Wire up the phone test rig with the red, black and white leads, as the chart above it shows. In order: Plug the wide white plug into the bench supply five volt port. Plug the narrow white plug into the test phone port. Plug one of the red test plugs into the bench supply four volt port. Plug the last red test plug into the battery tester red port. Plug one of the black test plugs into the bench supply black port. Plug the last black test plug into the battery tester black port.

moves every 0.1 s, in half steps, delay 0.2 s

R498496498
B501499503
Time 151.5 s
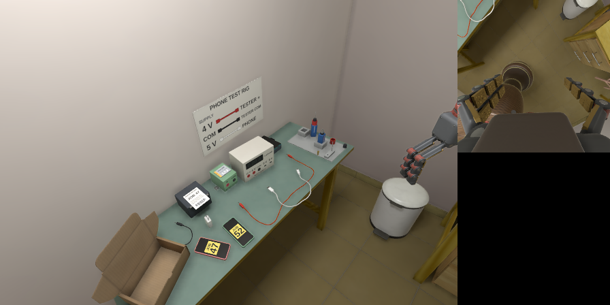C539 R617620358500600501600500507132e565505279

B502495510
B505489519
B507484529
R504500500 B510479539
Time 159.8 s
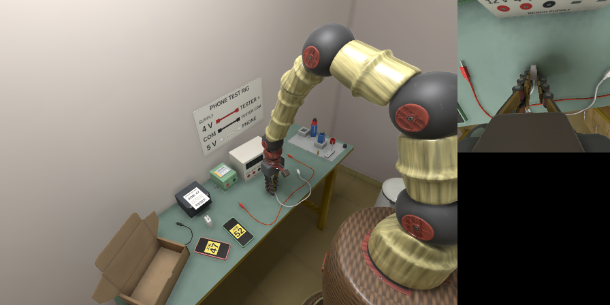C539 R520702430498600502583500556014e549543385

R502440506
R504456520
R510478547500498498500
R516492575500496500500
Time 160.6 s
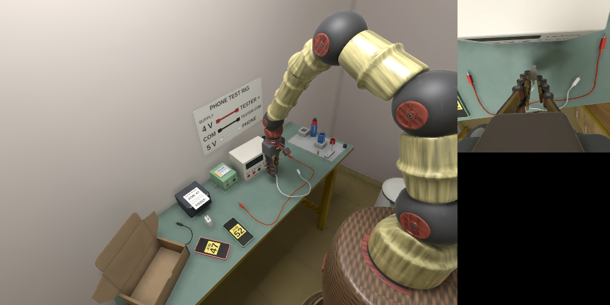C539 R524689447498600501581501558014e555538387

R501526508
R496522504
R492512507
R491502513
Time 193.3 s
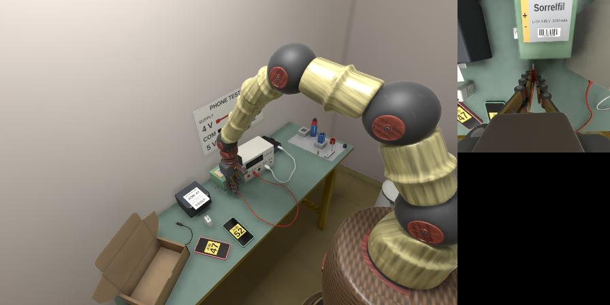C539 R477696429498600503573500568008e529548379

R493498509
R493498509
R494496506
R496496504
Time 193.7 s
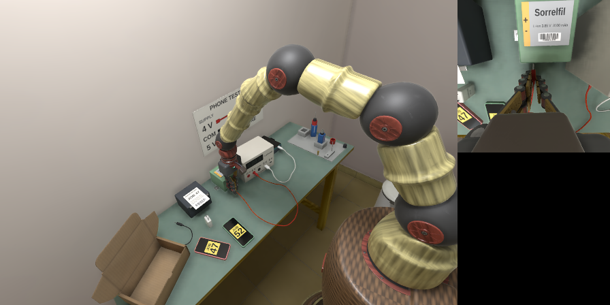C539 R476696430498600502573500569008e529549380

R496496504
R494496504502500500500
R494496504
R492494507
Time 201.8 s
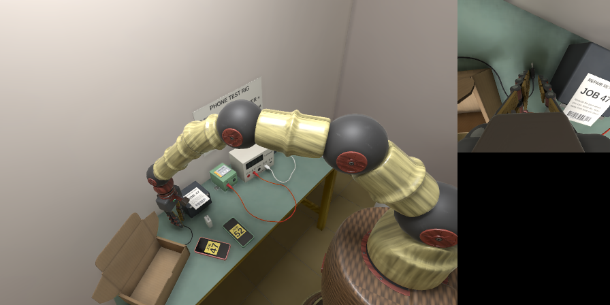C539 R417699393498600502541499591020e498568359

R504514500
R502508500
hold
R502506502500500500480
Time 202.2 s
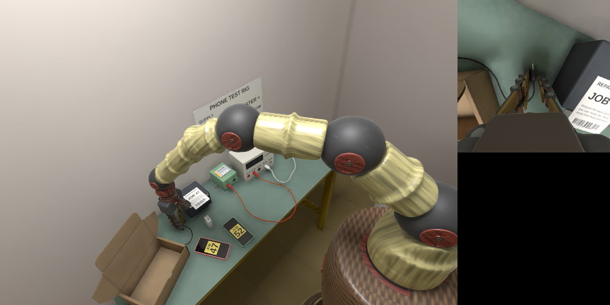C539 R417703392497600502541500591020e498570360

hold
hold
hold
hold
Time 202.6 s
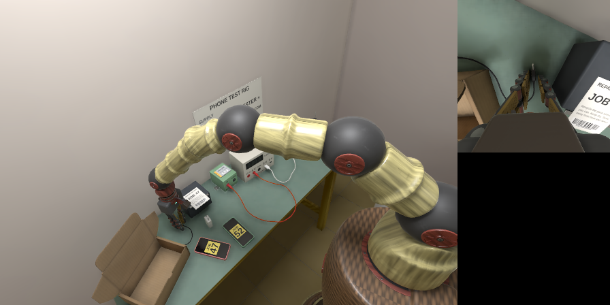C539 R417703392498600501541500591020e497571360

R504506502
hold
hold
hold
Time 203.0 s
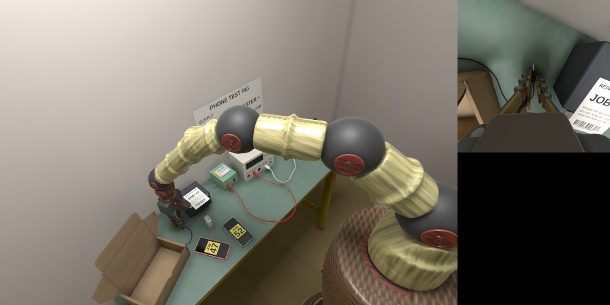C539 R417703392497600501541500591009e497571360

hold
hold
hold
R506490504
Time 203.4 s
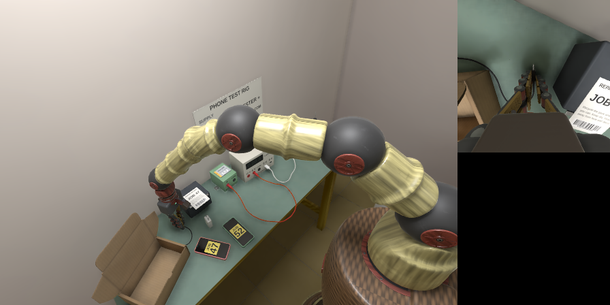C539 R417703392497600501541500591008e497571360

R506472504
R504438502
R502410502500502502500
R499392510502506504500
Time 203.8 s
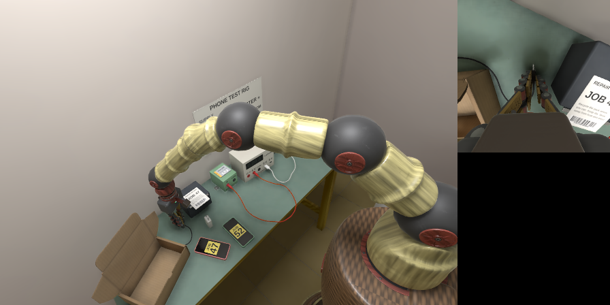C539 R418700393497600501541500591008e498569360

R496388520505512508500
R489396533507520515500
R484408545512526523500
R484414549516528525500
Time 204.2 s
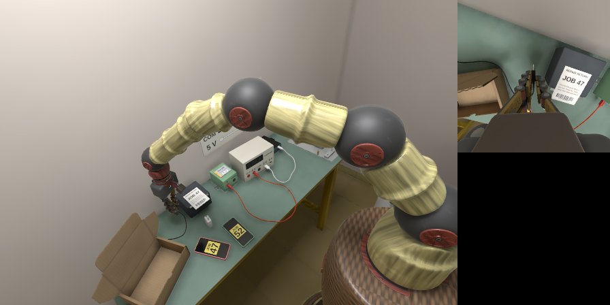C539 R416677395492600505547500588008e504555358

R482414548518528523500
R483414541518524521500
R485410533516518519500
R489402519511508513500
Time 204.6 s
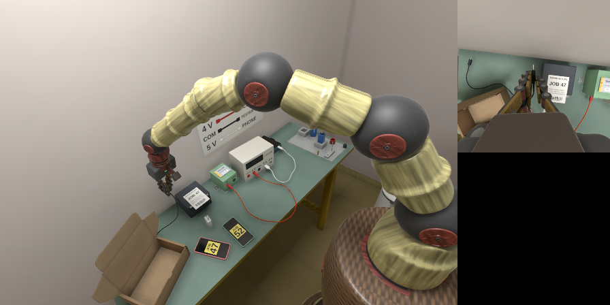C539 R412659406477596519564500577008e512544356

R492394505507500508500
R494390496504494504500
R494390494502492502500
R494392494502492502500
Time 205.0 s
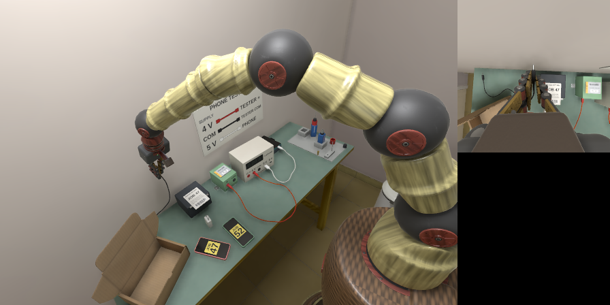C539 R409638409470591527567500574008e519534352

R494390494502494502500
R496392494502494504500
R496390494502492504500
R496394494502492504500
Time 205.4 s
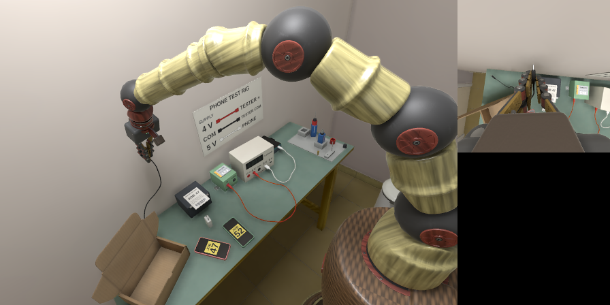C539 R408615407467590527563500577008e524527349

R496400494502494504500
R498428496502496502500
R500458498500496500500
R502484500
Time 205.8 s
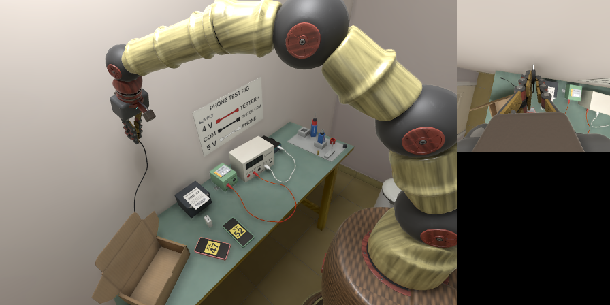C539 R406593406463589527559500581008e529522347

R502492502
hold
hold
hold
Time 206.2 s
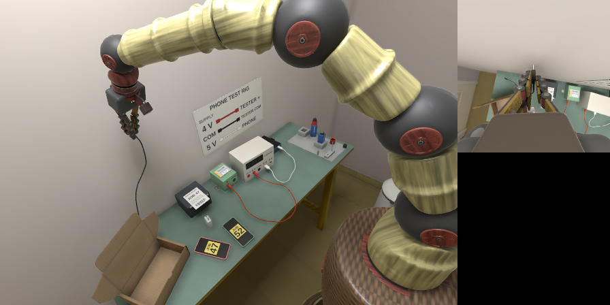C539 R406590405463589526558500582008e529521347

hold
hold
hold
hold
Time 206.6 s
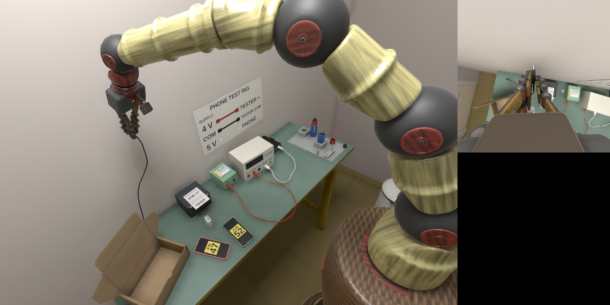C539 R406590405463589526558500581008e529521347

hold
hold
hold
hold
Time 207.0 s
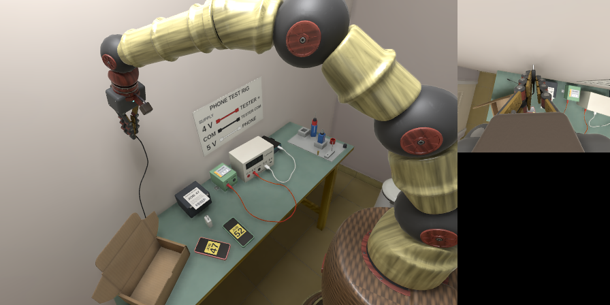C539 R406590405463589526558500581008e529521347

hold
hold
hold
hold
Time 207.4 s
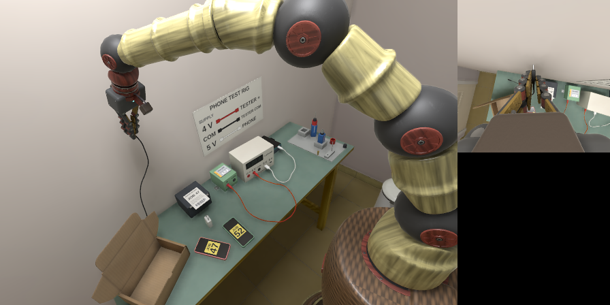C539 R406590405463589526558500581008e529521347

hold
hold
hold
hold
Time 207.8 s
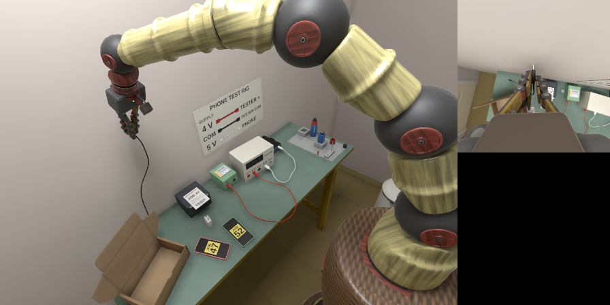C539 R406590405463589526558500581008e529521347

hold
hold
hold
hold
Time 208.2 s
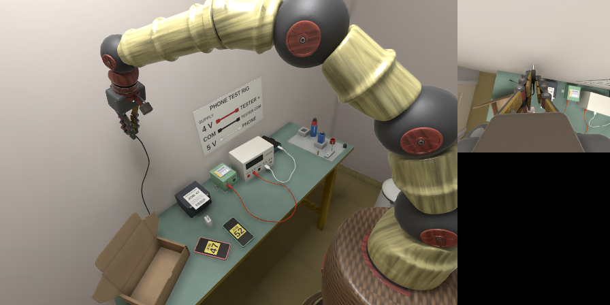C539 R406590405463589526558500581008e529521347

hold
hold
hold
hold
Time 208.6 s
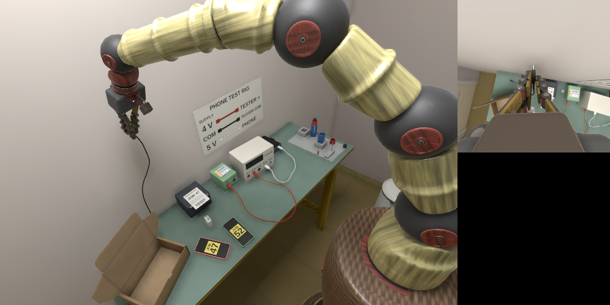C539 R406590405463589526558500581008e529521347

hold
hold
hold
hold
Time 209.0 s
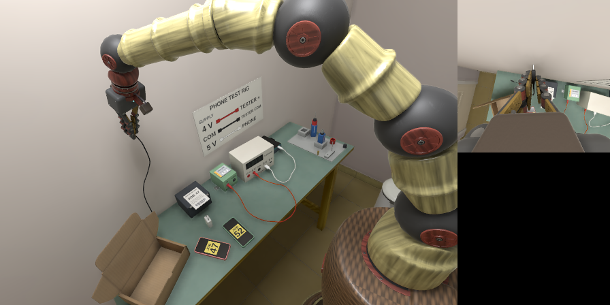C539 R406590405463589526558500581008e529521347

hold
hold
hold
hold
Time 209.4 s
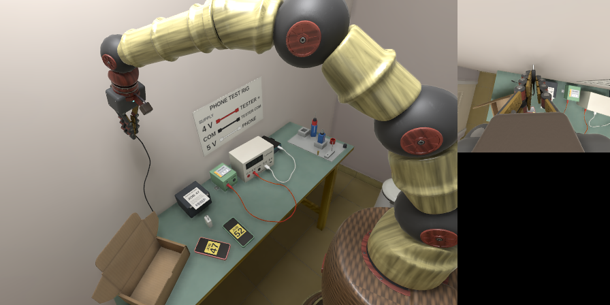C539 R406590405463589526558500581008e529521347

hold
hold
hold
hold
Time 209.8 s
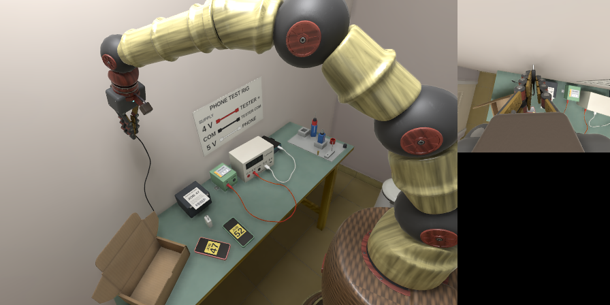C539 R406590405463589526558500581008e529521347

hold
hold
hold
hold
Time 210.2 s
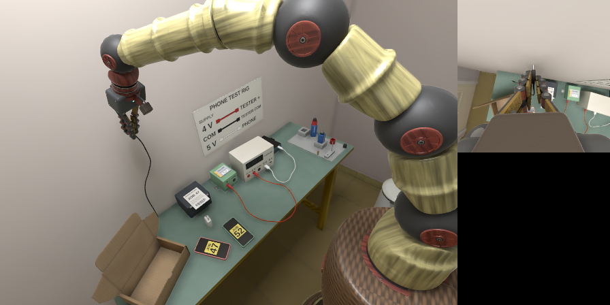C539 R406590405463589526558500581008e529521347

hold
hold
R504486500
R504470500
R502442498
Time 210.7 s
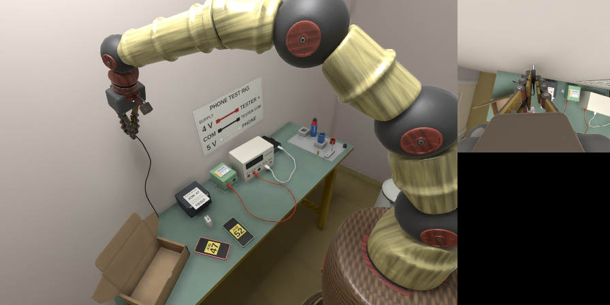C539 R406590405463589526558500581008e529521347

R502418496500500502500
R502406496
R502406496
R504408496
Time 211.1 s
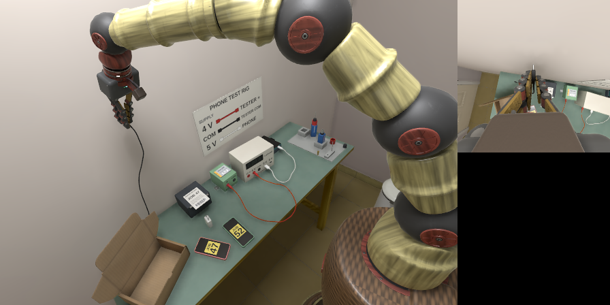C539 R406577405462589526558500581008e529520346

R508406493
R519408486
R532406479
R544406474500502500500
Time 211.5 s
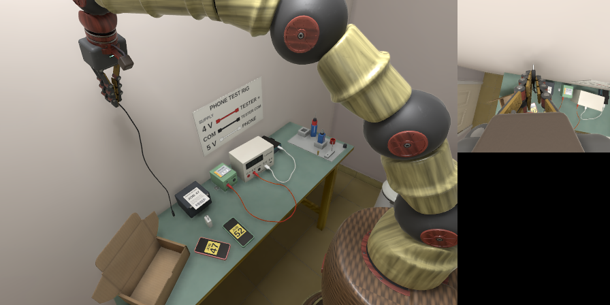C539 R406557403462589526558500582008e528519347

R552410476
R559424489500502498500
R567442507498504498500
R566466525498504496500
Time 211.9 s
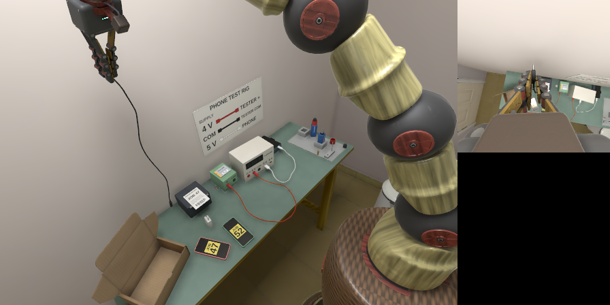C539 R416538398462589527559500581008e532515344

R565486533498504496500
R561498537498506496500
R563498537498506496500
R576496542498506496500
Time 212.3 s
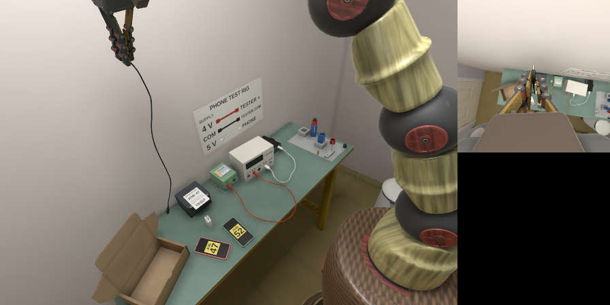C539 R429532403465590527561500579008e540510344

R588496551496508496500
R605496562496510494500
R614496567495510492500
R610496566496510494500
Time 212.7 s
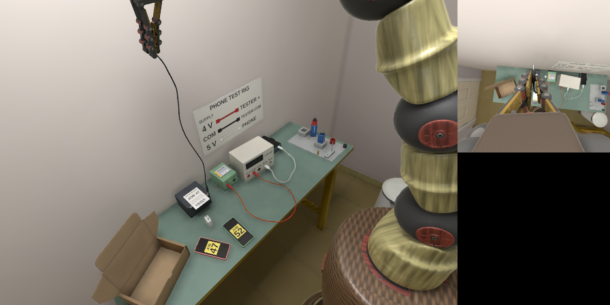C539 R443532411468591526564501576008e550506344

R599498560496508494500
R582498550496506494500
R567498541498506494500
R559498535500506496500
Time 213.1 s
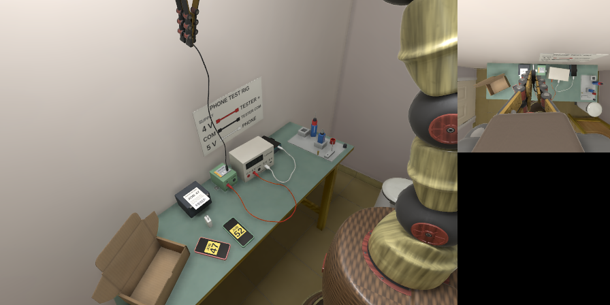C539 R468532427473593524570501572008e560503346

R557498532498506496500
R557496530498506496500
R550502528
R535522517500504498500
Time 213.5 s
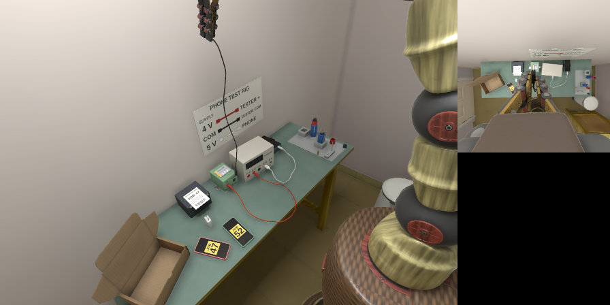C539 R480533435477594524573501569008e564503347

R519540507
R506540500
R502526496
R502512496
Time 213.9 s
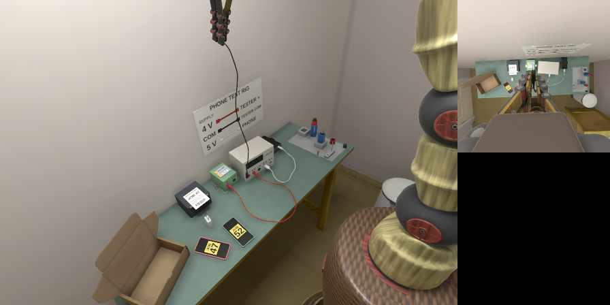C539 R486539439478595524574500567008e567502347

hold
hold
hold
hold
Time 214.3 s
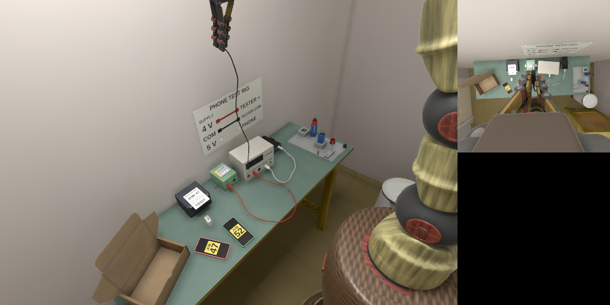C539 R486542438479595524574500567008e568502346

hold
R500496496
hold
hold
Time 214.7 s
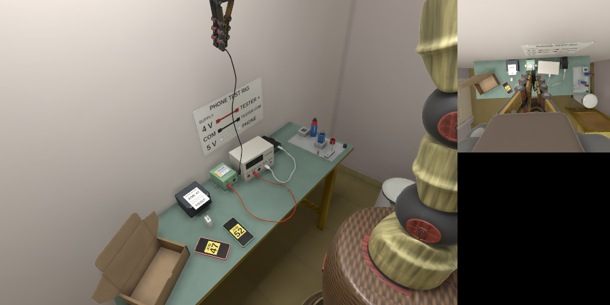C539 R486542438479595524574500567008e568502346

hold
hold
hold
hold
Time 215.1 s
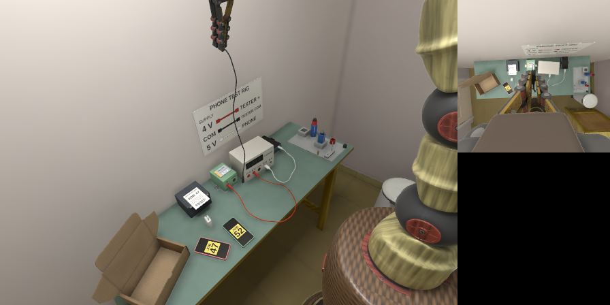C539 R486542438479595524574500567008e568502346

hold
hold
hold
hold
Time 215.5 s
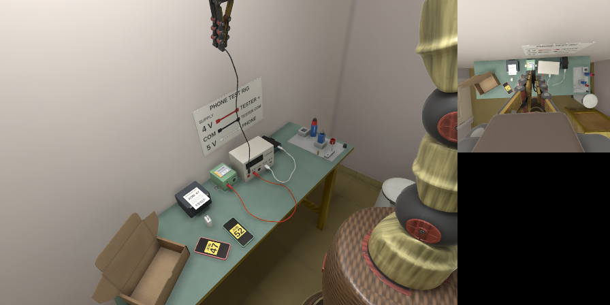C539 R486542438479595524574500567008e568502346

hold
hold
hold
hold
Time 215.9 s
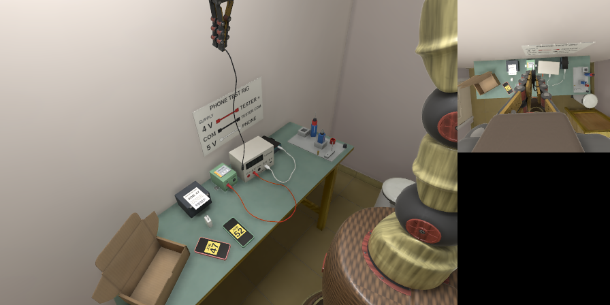C539 R486542438479595524574500567008e568502346

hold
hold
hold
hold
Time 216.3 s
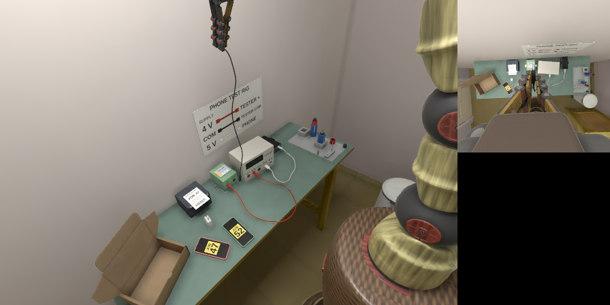C539 R486542438479595524574500567008e568502346

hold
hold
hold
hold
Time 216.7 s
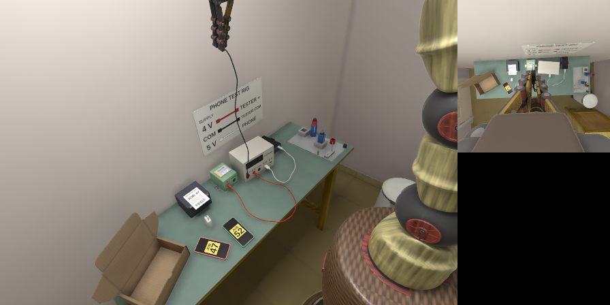C539 R486542438479595524574500567008e568502346

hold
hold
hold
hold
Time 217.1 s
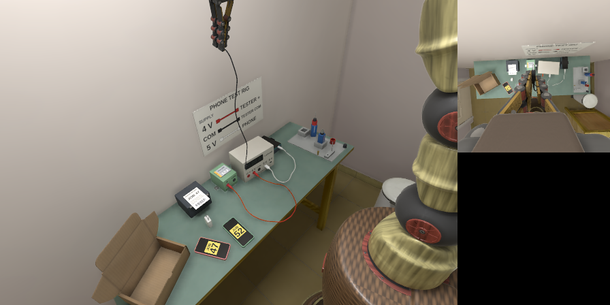C539 R486542438479595524574500567008e568502346

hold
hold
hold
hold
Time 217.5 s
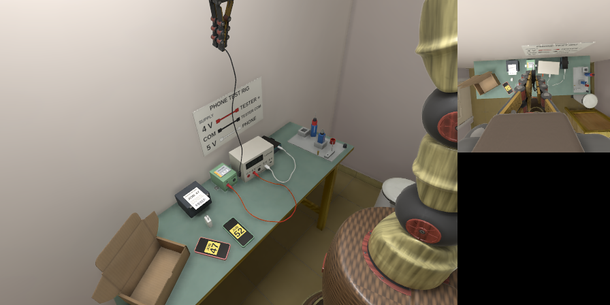C539 R486542438479595524574500567008e568502346

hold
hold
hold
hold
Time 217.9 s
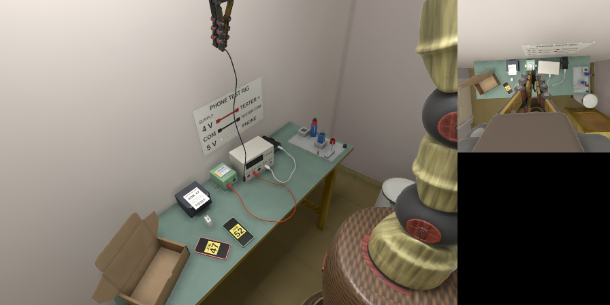C539 R486542438479595524574500567008e568502346

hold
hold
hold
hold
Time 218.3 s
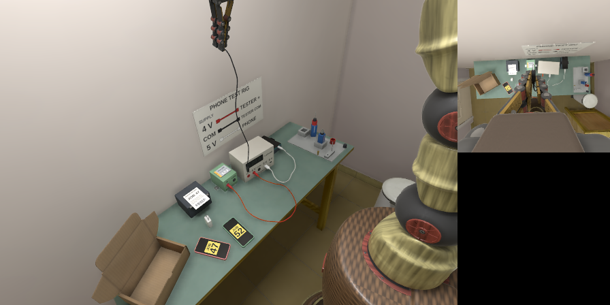C539 R486542438479595524574500567008e568502346

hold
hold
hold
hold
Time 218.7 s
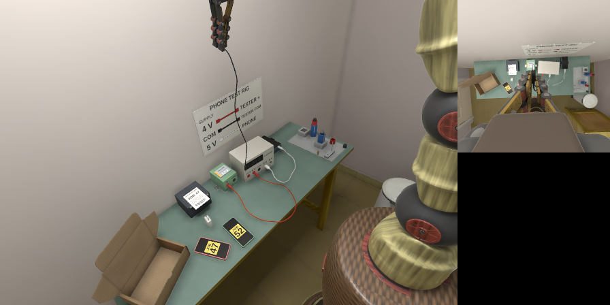C539 R486542438479595524574500567008e568502346

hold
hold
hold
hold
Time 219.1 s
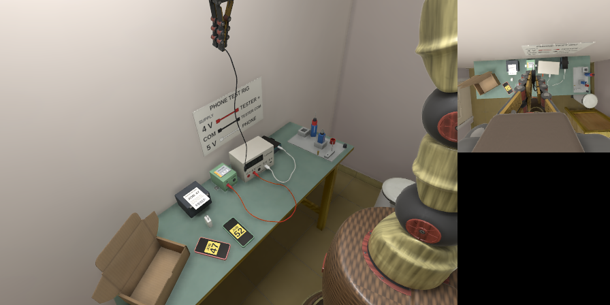C539 R486542438479595524574500567008e568502346

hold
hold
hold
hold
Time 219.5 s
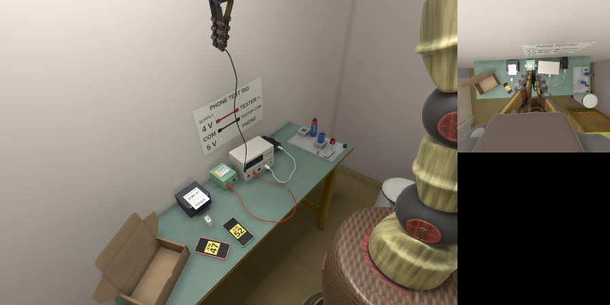C539 R486542438479595524574500567008e568502346

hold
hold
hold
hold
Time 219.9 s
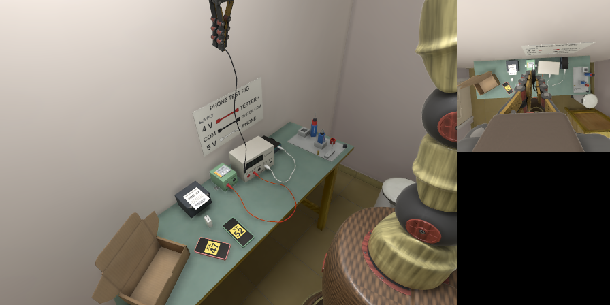C539 R486542438479595524574500567008e568502346

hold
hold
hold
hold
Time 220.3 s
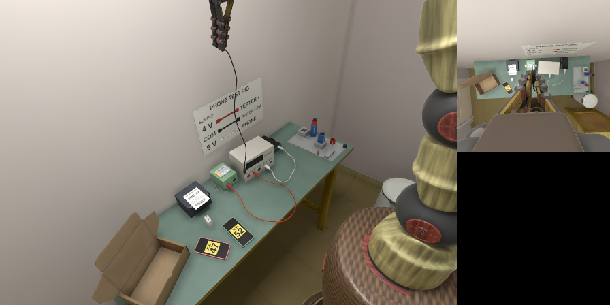C539 R486542438479595524574500567008e568502346

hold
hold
R506504494
R511514491498500500500
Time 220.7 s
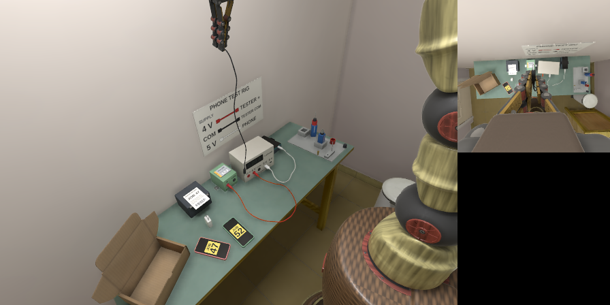C539 R486542438479595524574500567008e568502346

R523536482496500498500
R536560473496500494500
R543578466494502494500
R547584462494502494500
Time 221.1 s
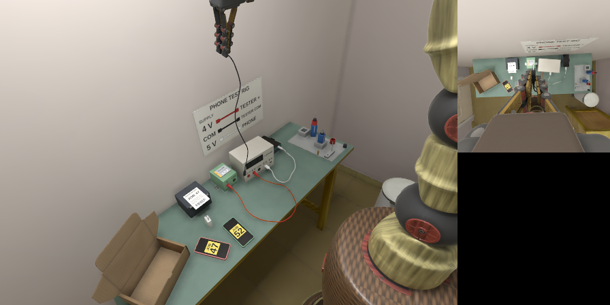C539 R488546436479595522574501567008e570501344

R549590462491502493500
R549590462491502493500
R547590464491502493500
R549590464491502493500
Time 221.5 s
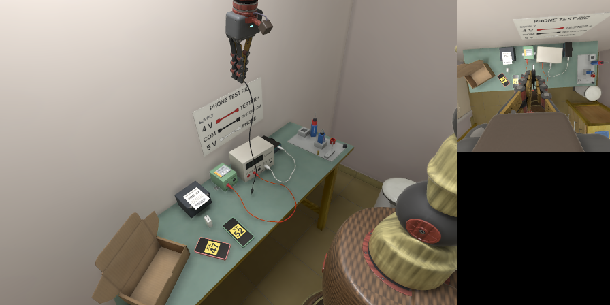C539 R498565429483597518575500566008e577500337

R549590464493502492500
R549588462493502492500
R549588462491502493500
R547590464492500495500
